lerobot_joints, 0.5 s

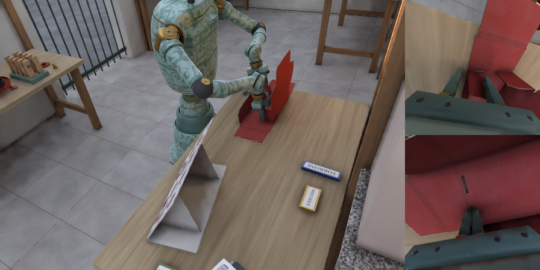R joints 72 31 -89 92 82 -87 92, 512 -140 17, 19 0 -98, 1 100 0, 2. L joints 56 35 -78 119 68 -101 20, 415 93 41, 31 -12 -94, 95 1 31, 50. Torso joints 315. Base. Camera 925 -1324 978, -43 64 -64, 87 48 -10
{"right_j1.pos": 71.7, "right_j2.pos": 31.1, "right_j3.pos": -89.2, "right_j4.pos": 92.0, "right_j5.pos": 82.0, "right_j6.pos": -87.4, "right_j7.pos": 91.7, "right_grip.pos": 2, "left_j1.pos": 55.5, "left_j2.pos": 34.6, "left_j3.pos": -78.4, "left_j4.pos": 118.7, "left_j5.pos": 68.1, "left_j6.pos": -100.9, "left_j7.pos": 20.3, "left_grip.pos": 45, "t1.pos": 315.0, "forward.pos": 0.0, "left.pos": 0.0, "turn_left.pos": 0.0}

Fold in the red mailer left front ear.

{"right_j1.pos": 70.8, "right_j2.pos": 30.5, "right_j3.pos": -89.4, "right_j4.pos": 90.1, "right_j5.pos": 81.2, "right_j6.pos": -86.2, "right_j7.pos": 90.1, "right_grip.pos": 0, "left_j1.pos": 62.0, "left_j2.pos": 20.5, "left_j3.pos": -78.3, "left_j4.pos": 102.2, "left_j5.pos": 90.6, "left_j6.pos": -113.2, "left_j7.pos": 24.5, "left_grip.pos": 23, "t1.pos": 313.8, "forward.pos": 0.0, "left.pos": 0.0, "turn_left.pos": 0.0}
